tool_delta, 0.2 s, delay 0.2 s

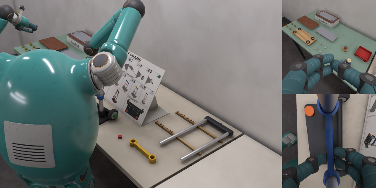R -245 917 1555, -4 100 4, 71 0 71, 14, tips 0 -15 144, 12 17 145, -12 17 146. L -580 683 1794, 21 63 75, 96 -1 -26, 0, tips 0 11 143, 12 0 145, -12 0 145. Base. Camera 1823, 0 52 86, 100 1 0

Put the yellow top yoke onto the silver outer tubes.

R502501454500500500512t500492501i500504501m500505501 L500500500t500490496i500507497m500507497 B500500500
